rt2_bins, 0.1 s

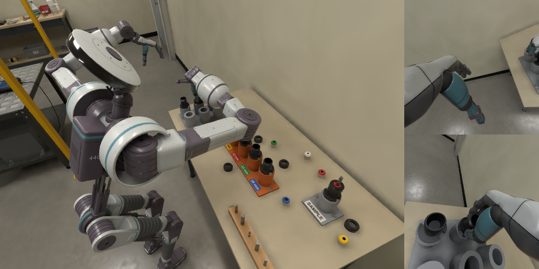R 686 248 126, 0 0 -100, 77 64 0, 30, tips 22 31 153, 34 82 154, 8 81 155. L 603 587 330, 0 0 -100, -100 0 0, 119, tips 22 14 152, 30 -130 154, 6 -130 154. Camera -47 -740 916, 44 59 -68, 74 -66 -10

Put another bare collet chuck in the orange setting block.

0 128 128 129 128 128 128 223 128 128 128 128 128 128 128 127 128 128 128 128 128 128 128 0 128 128 128 128 128 128 128 128 128
